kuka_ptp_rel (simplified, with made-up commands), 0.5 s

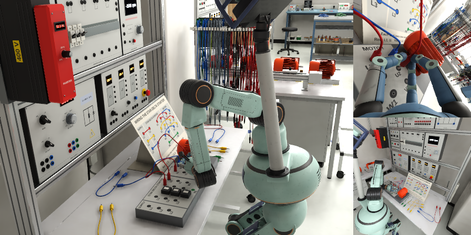R joints -51 54 127 107 -87 87, 294 74 102, 55 -82 -14, -80 -57 21, 6, tips 0 -21 146, 6 0 147, -5 2 148. Torso joints 219. Base. Camera -187 1486 881, 33 -87 -36, -94 -34 -3

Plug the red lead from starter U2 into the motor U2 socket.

PTP_REL {A1 0.60, A2 0.09, A3 -0.45, A4 -0.58, A5 -0.11, A6 -0.34}
GRIP(11.7)
